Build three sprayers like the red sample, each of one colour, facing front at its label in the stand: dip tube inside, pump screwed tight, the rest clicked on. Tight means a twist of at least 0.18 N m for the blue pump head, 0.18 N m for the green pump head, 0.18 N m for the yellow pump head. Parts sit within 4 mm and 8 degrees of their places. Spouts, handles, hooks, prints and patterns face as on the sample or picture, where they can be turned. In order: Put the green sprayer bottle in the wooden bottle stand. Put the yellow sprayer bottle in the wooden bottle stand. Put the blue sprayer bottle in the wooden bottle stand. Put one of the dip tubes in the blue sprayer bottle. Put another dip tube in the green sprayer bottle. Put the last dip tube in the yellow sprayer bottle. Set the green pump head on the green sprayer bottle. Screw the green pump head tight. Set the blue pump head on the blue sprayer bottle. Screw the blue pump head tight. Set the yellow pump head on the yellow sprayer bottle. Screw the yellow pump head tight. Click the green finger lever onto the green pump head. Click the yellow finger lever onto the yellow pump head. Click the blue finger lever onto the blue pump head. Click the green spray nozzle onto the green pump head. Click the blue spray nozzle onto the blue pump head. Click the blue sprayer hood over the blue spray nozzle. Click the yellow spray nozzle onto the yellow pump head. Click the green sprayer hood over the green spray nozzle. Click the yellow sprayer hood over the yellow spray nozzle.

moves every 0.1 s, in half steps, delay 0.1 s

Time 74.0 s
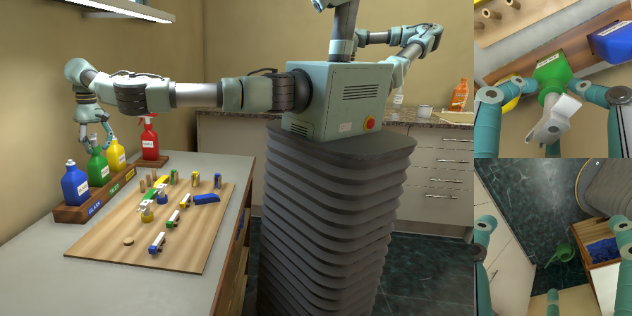C521 R626546575500600500414500448142t500418647i571541647m429541647e690486544 L386579466500600500519500402044t500530646i526485646m474485646e442529423

L504496500500368500500e498502506
L504496498500368500500
L504496498500380500500
L502498498500398500500
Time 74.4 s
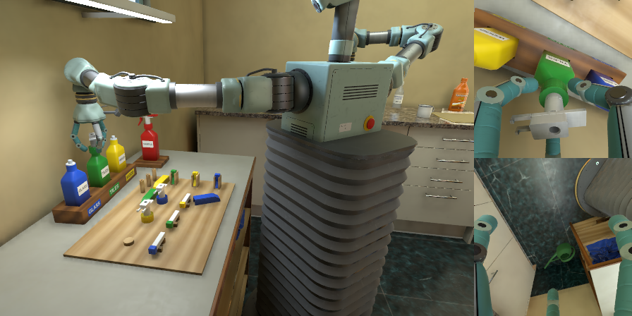C521 R626546575500600500414500448142t500418647i571541647m429541647e690486544 L386579466500600500581500441044t500530646i526485646m474485646e442529424

L502498500500430500500
L502498500500464500500
hold
hold
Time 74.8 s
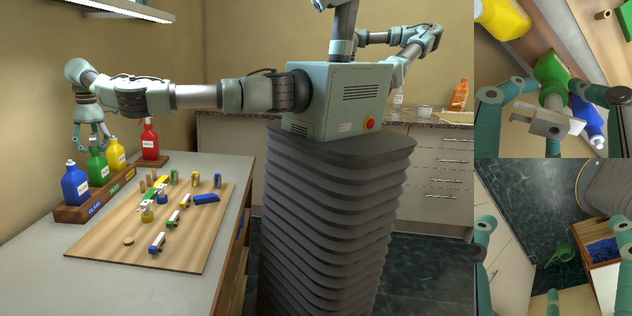C521 R626546575500600500414500448142t500418647i571541647m429541647e690486544 L386580466500600500598500479044t500530646i526485646m474485646e442530424

hold
Lt500496500i496502500m504502500
hold
Lt500496500i496502500m504502500
Lt500496500i496502500m504502500
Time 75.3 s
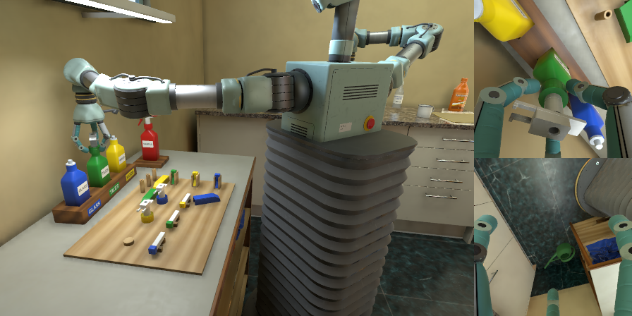C521 R626546575500600500414500448142t500418647i571541647m429541647e690486544 L386580466500600500598500478036t500526646i522487646m478487646e442530424

Lt500496500i496502500m504502500
Lt500501500i496502500m501501500
Lt500498499i497502498m503502498
Lt500493497i491506495m510506495
Lt500490497i489506495m512507495
Li490505496
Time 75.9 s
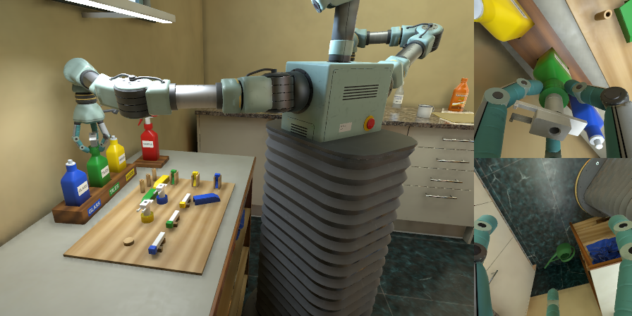C521 R626546575500600500414500448142t500418647i571541647m429541647e690486544 L386580466500600500598500478031t500525646i520489646m479488646e442530424

L504496498500510500500
L504498498500530502500t500492497
L504500498502560502500
L504500498500590500500
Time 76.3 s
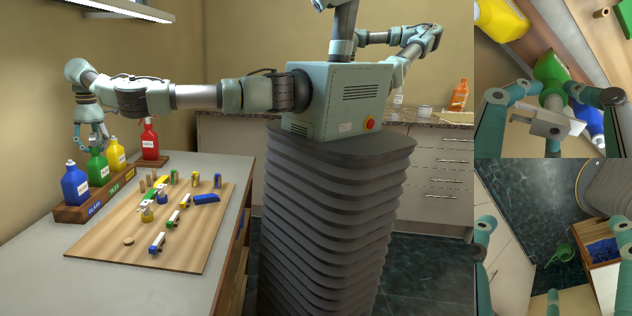C521 R626546575500600500414500448142t500418647i571541647m429541647e690486544 L386580466500600500596500471030t500523646i520489646m480488646e442530424

L504500496500612500500t500492497i489506495m512507495
L504500496500620500500t500490496i488508494m514508494
L504500496500622500500i487508494m515509493
L502500496500622500500t500489495i486509493m516509492
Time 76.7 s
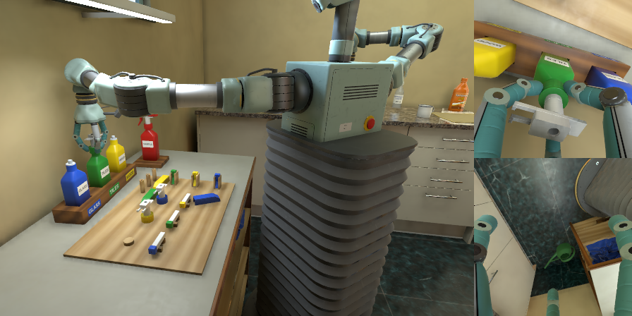C521 R626546575500600500414499448142t500418647i571541647m429541647e690486544 L386580466500600500558500419030t500523646i519489646m480488646e442529423

L502500496500624500500
L502500494500624500500
L502500496500622500500
L500500496500622500500
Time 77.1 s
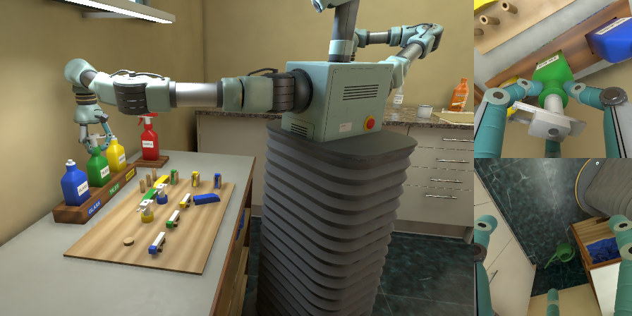C521 R626546575500600500414499448142t500418647i571541647m429541647e690486544 L386580465500600500482500402030t500523646i519489646m480488646e442528422

L500500498500622500500
L500500498500624500500
L500500498500624502500
L500500498500622502500
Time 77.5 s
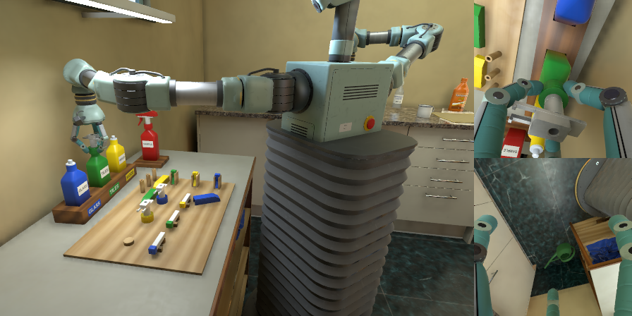C521 R626546575500600500414499448142t500418647i571541647m429541647e690486544 L386580465500600500417500444030t500523646i519489646m480488646e442527422

L498500498500622502500
L498500498500622500500
L498500500500612500500
L500500500500594500500
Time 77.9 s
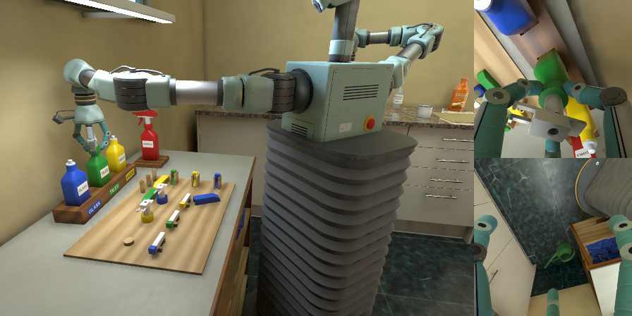C521 R626546575499600500414499448142t500418647i571541647m429541647e690486544 L386580465500600501402500520030t500523646i519489646m480488646e442526422

L500500500500566502500
L500500498500534502500i485507493
hold
hold
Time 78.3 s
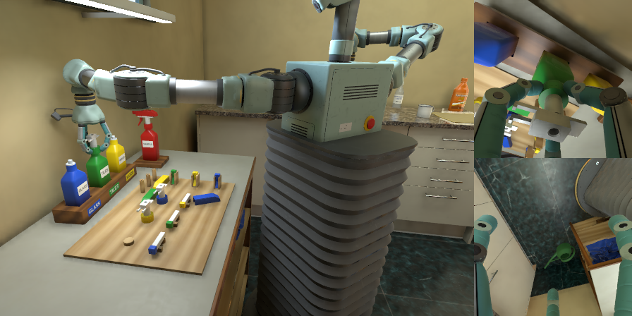C521 R626546575500600500414499448142t500418647i571541647m429541647e690486544 L385580465500600501422500563030t500523646i519489646m480488646e442525423

hold
L504496500500494500500t500494498i493504497m508505497
L508492502500486500500t500501500i500501500m501500500
L508492502500462500500t500502500i501499500m499499500
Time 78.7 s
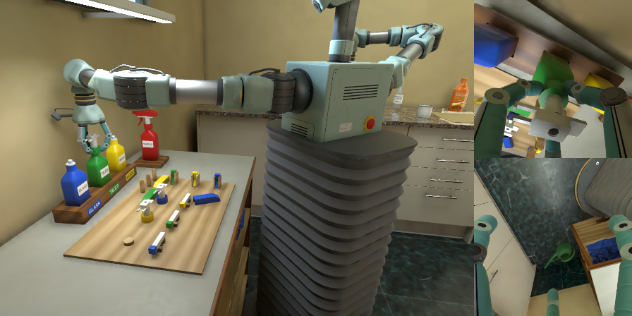C521 R626546575500600500414500448142t500418647i571541647m429541647e690486544 L386580466500600500420500561031t500524646i520489646m479488646e442525423

L506492502500434500500t500502500i502498500m498499500
L504494500500404500500t500503500i503498500m497499500
L504496500500384500500
L502496500500372500500i502499500m498499500
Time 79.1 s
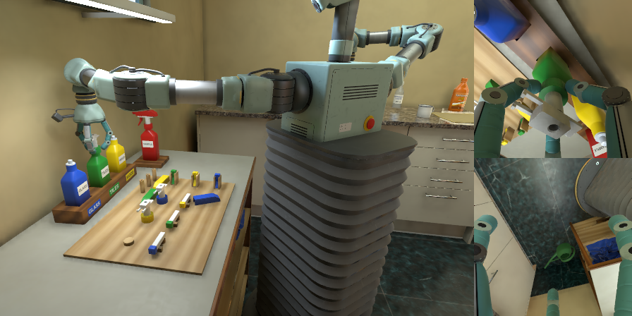C521 R626546575500600500414500448142t500418647i571541647m429541647e690486544 L386580466500600500402500520037t500527646i522487646m477487646e442526422

L502498498500368500500t500501500i502499500m498499500
L502498498500368500500t500501500i502499500
L504498498500368500500t500502500m499499500
L502496500502368500500e498502504
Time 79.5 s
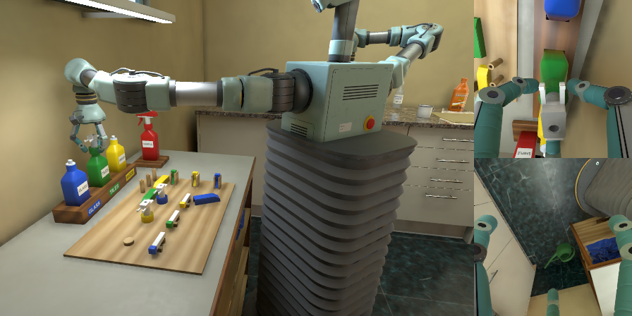C521 R626546575500600500414500448142t500418647i571541647m429541647e690486544 L386580466500600500420500439041t500529646i525486646m475486646e442527422

L502496500502368500500i501499500
L502496500500368500500
L504498498500368500500
L504496500500368500500
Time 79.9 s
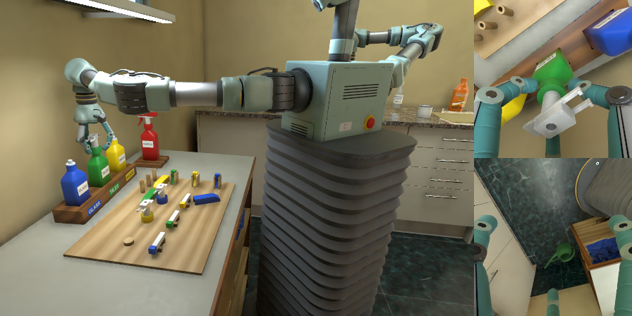C521 R626546575500600500414500448142t500418647i571541647m429541647e690486544 L386580466500600500494500400043t500530646i526485646m475485646e442528423

L502496498502368500500
L502496498502368500500
L502498498502372500500
L504498500500390500500
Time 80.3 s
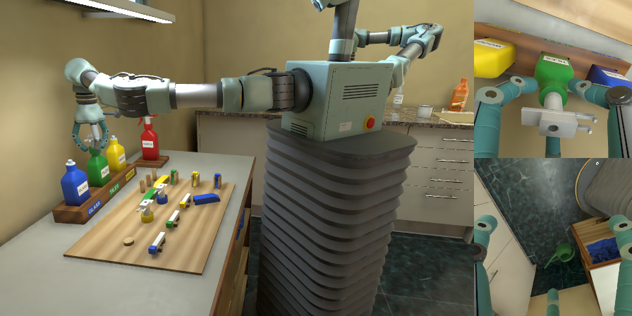C521 R626546575500600500414500448142t500418647i571541647m429541647e690486544 L386580466499600500572501430044t500530646i526485646m475485646e442529423

L504496500500414500500
L504496498500448500500
L502496498
hold
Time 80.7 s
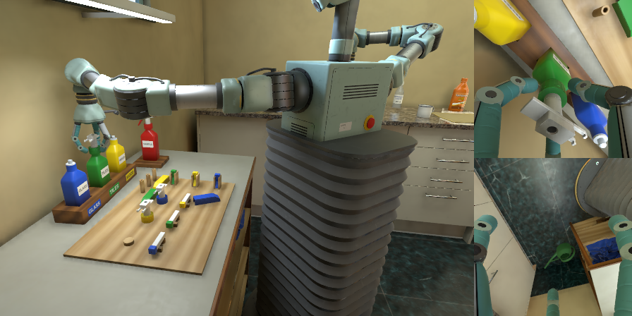C521 R626546575500600500414500448142t500418647i571541647m429541647e690486544 L386580466499600500596500473044t500530646i526485646m475485646e442530423

hold
Lt500496500i497502500m504502500
hold
Li497502500m504502500
Lt500496500i497502500m504503500
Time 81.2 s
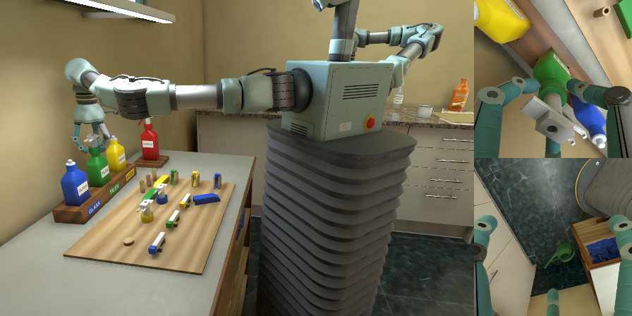C521 R626546575500600500414500448142t500418647i571541647m429541647e690486544 L386580466499600500596501474038t500527646i524486646m477487647e442531423

Li497502500m504503500
Lt500496500i497502500m504503500
Lt500499500i498502499m503502499
Lt500494497i491505496m509505495
Lt500489495i485508493m515509492
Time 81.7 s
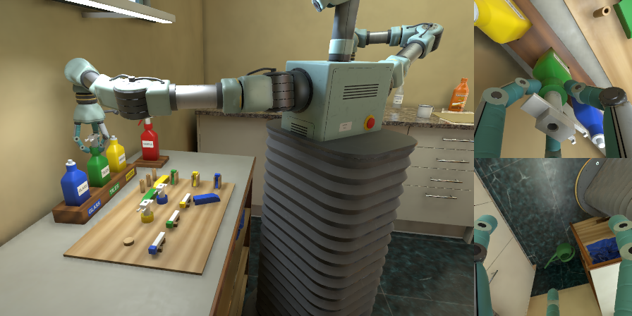C521 R626546575500600500414500448142t500418647i571541647m429541647e690486544 L386580466499600500596501474032t500524647i522487647m480488647e442530423

Lt500488495i484509493m516509492
L504498500500512500500
L504500498500532500500t500492497i490506496m510506495
L504500498500564500500
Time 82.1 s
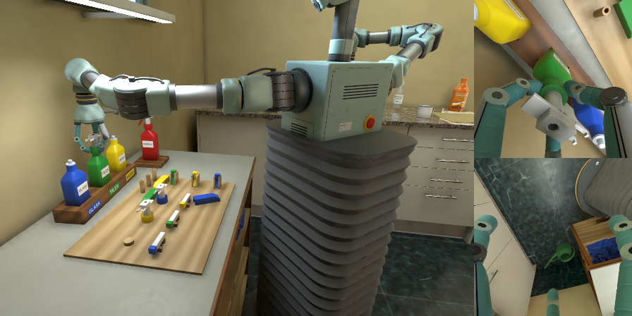C521 R626546575500600500414500448142t500418647i571541647m429541647e690486544 L386580466499600500596500472030t500523646i520488646m481489646e442531423

L504500496500598500500m511506495
L504500496500622500500t500490496i489508495m514507494
L504500496500632500500t500489496i487509494m515507493
L502500496500634500500t500488495i486510493m516508492
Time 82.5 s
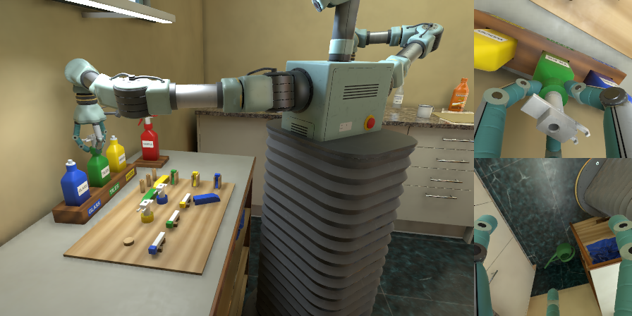C521 R626546575500600500414499448142t500418647i571541647m429541647e690486544 L387580466500600500558501418030t500523646i520488646m481490646e442529422

L500500494500634500500
L500500494500634500500
L500502496500634500500
L500502498500634500500
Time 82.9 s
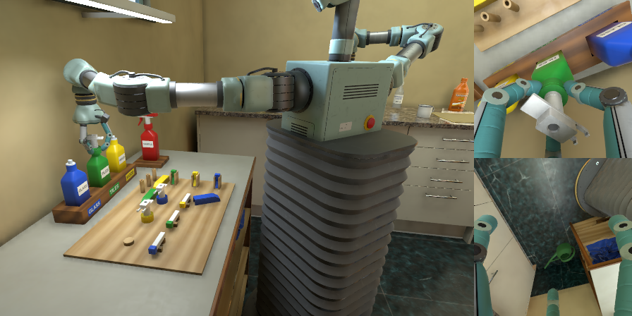C521 R626546575500600500414500448142t500418647i571541647m429541647e690486544 L386580465500600501475501403030t500523646i520488646m481489646e442528422

L498502498500632500500
L498502498500632502500
L498502498500634502500
L498500498500634502500
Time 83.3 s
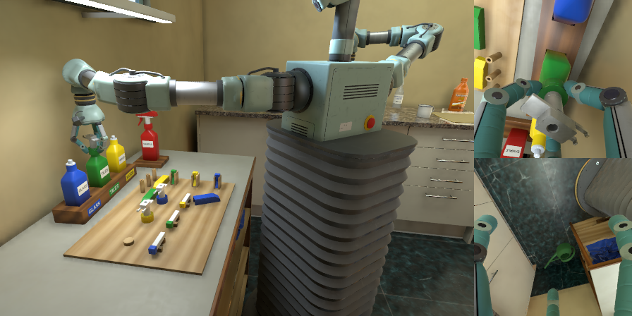C521 R626546575500600500414499448142t500418647i571541647m429541647e690486544 L386580465500600501415501447030t500523646i520488646m481489646e442527422

L498500498498634500500
L498502500498622500500
L498502500500604500500
L500500498500572502500
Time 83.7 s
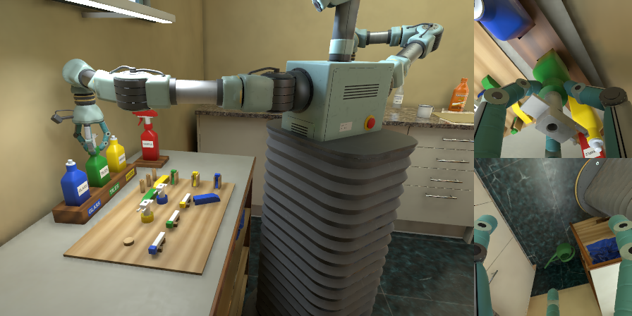C521 R626546575499600500414499448142t500418647i571541647m429541647e690486544 L385580465501600500404501529030t500523646i520488646m481489646e442526424

L500500498500536502500
L500500498500512500500
Li487511493m515508493
hold
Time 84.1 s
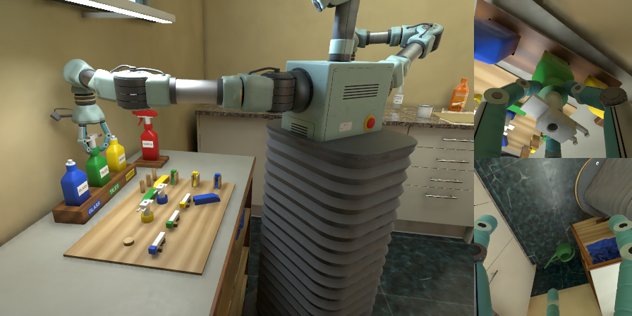C521 R626546575500600500414499448142t500418647i571541647m429541647e690486544 L385580465500600500419500558030t500523646i520488646m481489646e442525424

Lt500491497i490508495m511506495
L506498500500494500500t500497499i496503499m504502499
L508498502500486500500t500501500i500499500m499500500
L508498500500460500500t500502500i501499500m498499500
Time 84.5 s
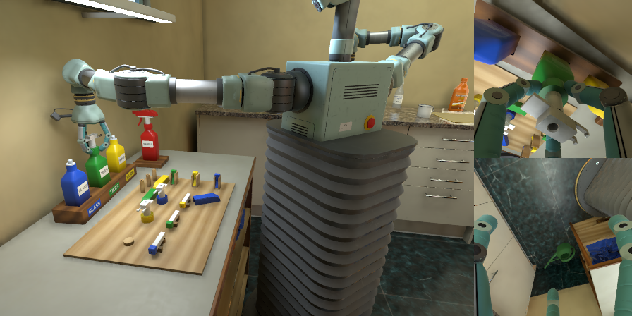C521 R626546575500600500414500448142t500418647i571541647m429541647e690486544 L386580466501600500418500557031t500524646i521488646m480489646e442525423

L504498500500434500500t500503500i502498500m497499500
L504496498500404500500t500503500i503498500m497499500
L502496500500384500500
L504496500500372500500m498498500
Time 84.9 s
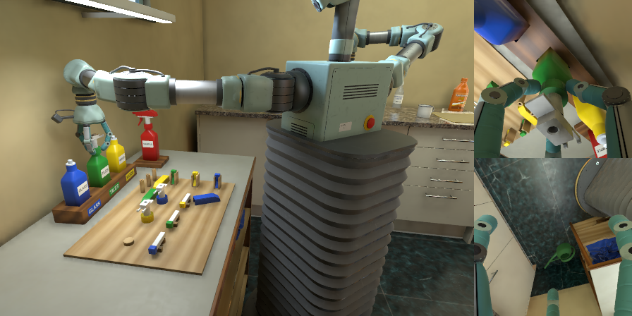C521 R626546575500600500414500448142t500418647i571541647m429541647e690486544 L386580466501600500401501513038t500528646i523486646m477488646e442526423

L502496500500368500500t500501500i502499500m498498500
L504496498500368500500t500501500m498498500
L502496498500368500500t500501500e498502504
L502498498500368500500
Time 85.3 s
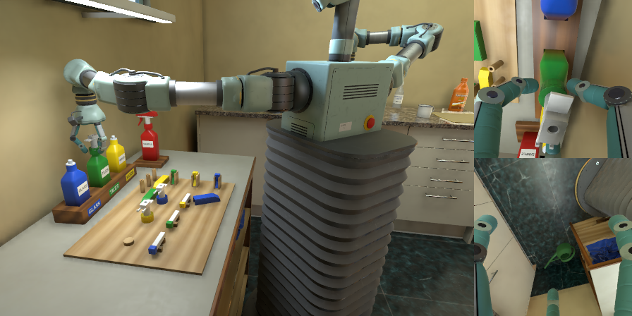C521 R626546575500600500414500448142t500418647i571541647m429541647e690486544 L386580466500600500418501443042t500529646i525485646m475486646e442527423

L502496500500368500500
L504498500500368500500t500501500
L504496500500368500500
L502496498500368500500
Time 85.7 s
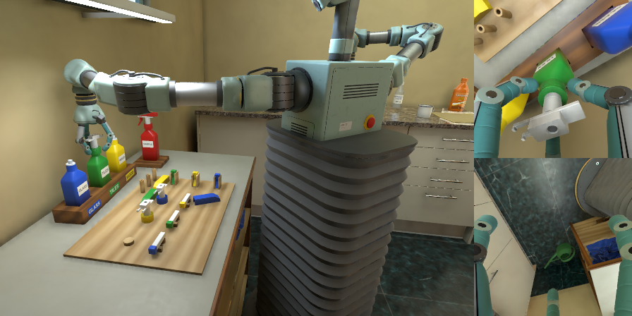C521 R626546575500600500414500448142t500418647i571541647m429541647e690486544 L386580466500600500490500401043t500529646i526485646m474485646e442528423

L502496498500368498500
L502498498500368498500
L502498498500372500500
L504496500500390500500
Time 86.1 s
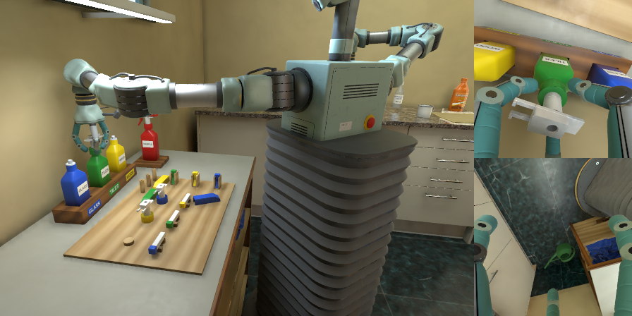C521 R626546575500600500414500448142t500418647i571541647m429541647e690486544 L386580466500600500569500427044t500530646i526485646m474485646e442530423

L504496500500412500500
L504496500500448500500
hold
hold
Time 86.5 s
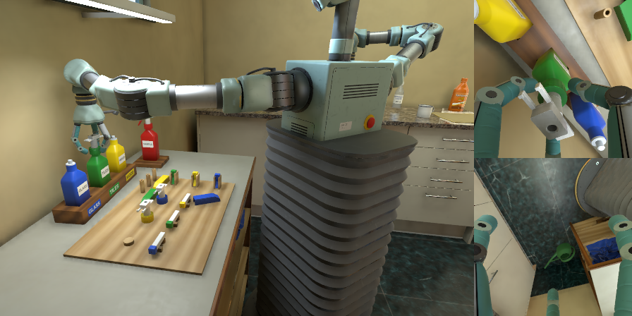C521 R626546575500600500414500448142t500418647i571541647m429541647e690486544 L386580466500600500598500479044t500530646i526485646m474485646e442531424

hold
L502498498500500500500t500497500i497502500m503502500
Lt500496500i496503500m504502500
Lt500496500m504502500
Lt500496500i496503500m504502500
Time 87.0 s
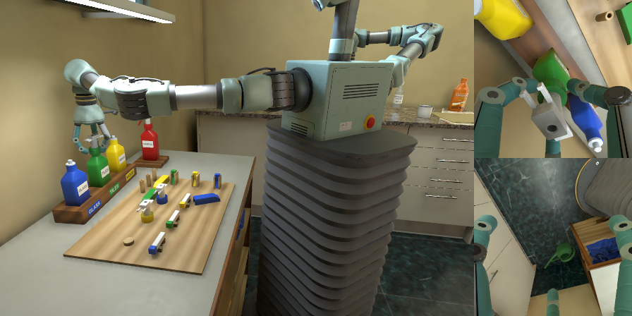C521 R626546575500600500414500448142t500418647i571541647m429541647e690486544 L386580466500600500598500481039t500528646i523486646m476486646e442531424

Lt500496500i496502500m504502500
Lt500496500i499501500m504502500
Lt500496498i494504497m506504497
Lt500486494i481511490m518511490
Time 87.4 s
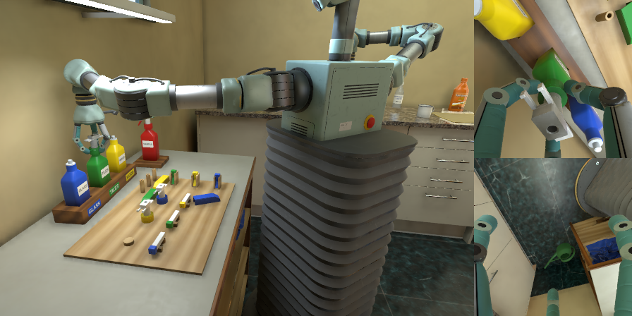C521 R626546575500600500414500448142t500418647i571541647m429541647e690486544 L386580466500600500598500480033t500524647i521487647m480488647e442531424

Lt500478489i471516482m527516482
Lt500483492i477513487m522513487
L504496500500504500500i478512488
L504494500500522500500
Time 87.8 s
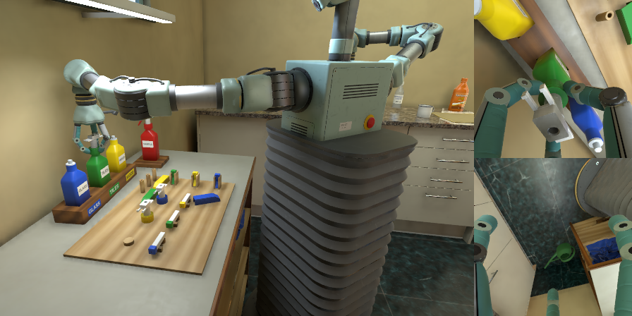C521 R626546575500600500414500448142t500418647i571541647m429541647e690486544 L386580466500600500598500480029t500523646i520489646m481489646e442531424

L504494498500548500500
L504496498500582502500
L504498496500612502500
L502498496500628500500
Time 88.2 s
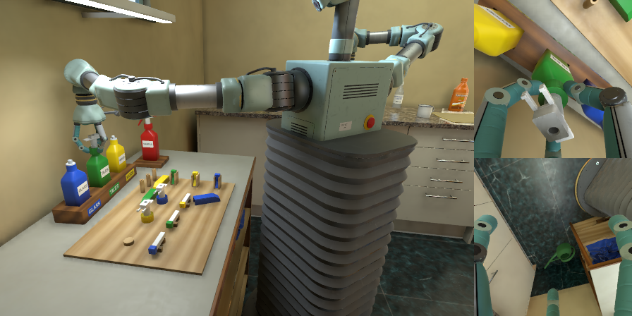C521 R626546575500600500414500448142t500418647i571541647m429541647e690486544 L386580466500600500584500446029t500523646i519489646m480489646e442530423

L502496496500634500500
L502496496500634500500t500481490i475513485m525514484
L502496496500636500500t500478489i472515483m528516482
L502498496500636500500t500476487i470516480m531517479
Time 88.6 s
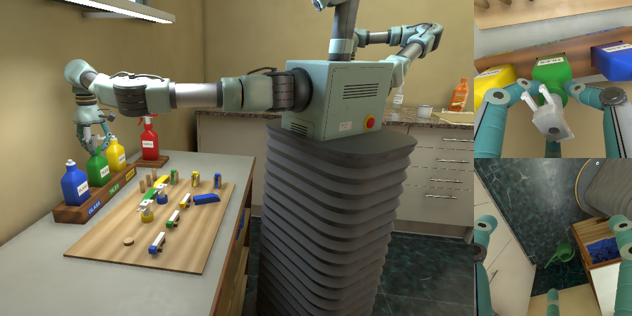C521 R626546575500600500414500448142t500418647i571541647m429541647e690486544 L386580465500600500514500401029t500523645i519489646m480489646e442529423

L502498498500636500500
L502498498500634500500
L500496498500634502500t500477488
L500496498500634502500
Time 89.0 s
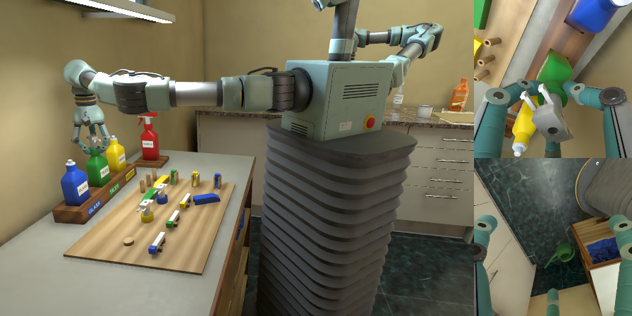C521 R626546575500600500414500448142t500418647i571541647m429541647e690486544 L386581465500600500425500434028t500522645i519489646m481489646e442527422

L500496498500632502500
L500498498500620500500
L500498496500604500500
L500498496498578502500t500482492i476513486m525514485
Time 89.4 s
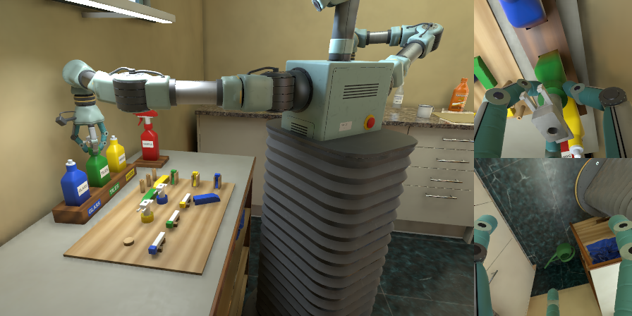C521 R626546575500600500414500448142t500418647i571541647m429541647e690486544 L385581465500600501400500506029t500522645i517487645m479490646e442526422

L500496498498556502500t500482491i478516486m527512485
L500496498500532500500t500479489i478520483m532511481
L502496500500514500500t500477488i476524481m536510479
Lm536508479
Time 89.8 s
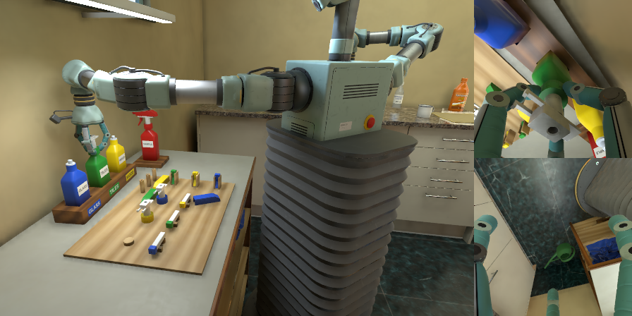C521 R626546575500600500414500448142t500418647i571541647m429541647e690486544 L385581465500600500405500531028t500522645i515484645m478495645e442526423

L502496498i477525480m536507479
Li477526480m536506479
L504496498500504500500
L504496500500510500500i478527480m537505479
L506496502500514500500
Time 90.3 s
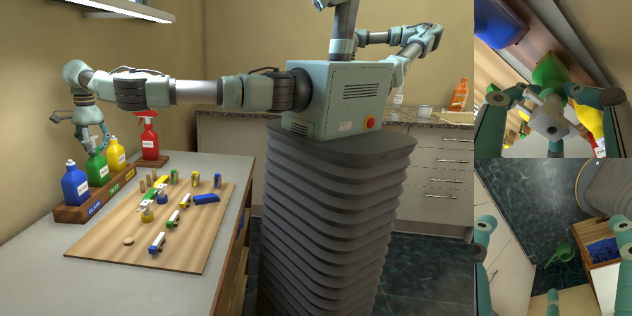C521 R626546575500600500414500448142t500418647i571541647m429541647e690486544 L385581465500600500405500532028t500522645i515485645m478494645e442526422

L506496504500518500500i478528480m537504479
L506496504500516500500
Lt499478488i478529479m538503479
L504496502500506500500
